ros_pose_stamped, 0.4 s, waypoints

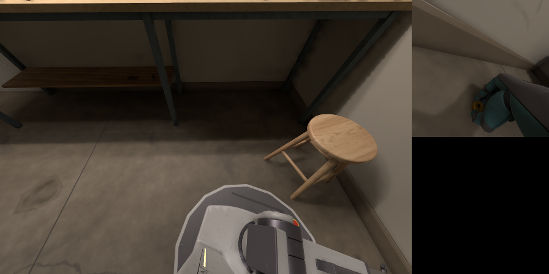R 68 -640 16, 0 1 -100, -45 -89 -1, 17, tips 15 30 122, 24 62 123, 6 62 123, -8 28 68, -17 30 59. Base. Camera 21 194 993, 54 20 -82, 34 -94 0
pose: {position: {x: 0.0676, y: -0.6400, z: 0.0157}, orientation: {x: -0.973, y: 0.231, z: 0.000, w: 0.005}}
gripper: {position: 0.0169}
thumb: {thumb_x: 0.0153, thumb_y: 0.0301, thumb_z: 0.1219}
index: {index_x: 0.0239, index_y: 0.0616, index_z: 0.1226}
middle: {middle_x: 0.0062, middle_y: 0.0625, middle_z: 0.1229}
ring: {ring_x: -0.0081, ring_y: 0.0283, ring_z: 0.0681}
little: {little_x: -0.0168, little_y: 0.0303, little_z: 0.0588}
base: {forward: 0.0000, left: 0.0000, turn_left: 0.000}

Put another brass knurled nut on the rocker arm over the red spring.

pose: {position: {x: 0.0681, y: -0.6398, z: 0.0309}, orientation: {x: -0.973, y: 0.231, z: 0.000, w: 0.005}}
gripper: {position: 0.0022}
thumb: {thumb_x: 0.0170, thumb_y: 0.0453, thumb_z: 0.1169}
index: {index_x: 0.0226, index_y: 0.0543, index_z: 0.1208}
middle: {middle_x: 0.0055, middle_y: 0.0538, middle_z: 0.1191}
ring: {ring_x: -0.0081, ring_y: 0.0282, ring_z: 0.0639}
little: {little_x: -0.0159, little_y: 0.0314, little_z: 0.0569}
base: {forward: -0.0001, left: -0.0001, turn_left: 0.000}
